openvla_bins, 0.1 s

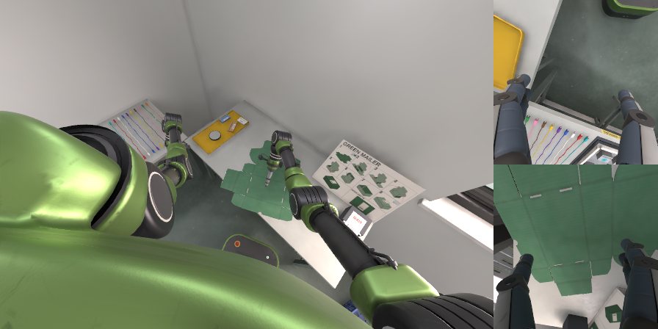R 137 47 936, 0 49 87, 37 -81 45, 126, tips 0 -75 146, 12 74 147, -12 74 147. L -398 -54 993, 0 49 87, -37 81 -45, 126, tips 0 75 145, 12 -74 147, -12 -74 147. Base. Head 22 61. Camera 993, 0 -49 -87

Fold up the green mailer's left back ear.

128 128 128 128 128 128 255 128 128 128 128 128 128 128 128 128 128 128 128 128 128 128 255 128 128 128 128 128 128 128 128 128 137 131 134 128 128
